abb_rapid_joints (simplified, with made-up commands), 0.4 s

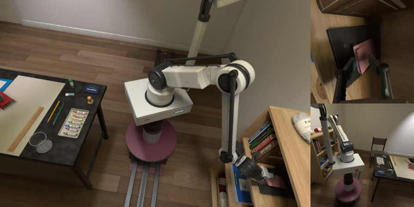R joints -21 53 156 43 59 30, 690 402 27, 29 72 -63, 23 58 78, 30. Torso joints 266. Base. Camera 722 -368 1020, -55 28 -79, 34 94 9
MoveAbsJ [-20.6,53.2,155.5,42.7,58.5,29.7], v10, fine, tool0;
g_MoveTo 30.2;
Set_torso [266.2];
Set_base [0.0,0.0,0.0];

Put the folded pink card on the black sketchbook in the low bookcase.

MoveAbsJ [-18.9,51.8,157.1,42.1,59.9,29.0], v80, fine, tool0;
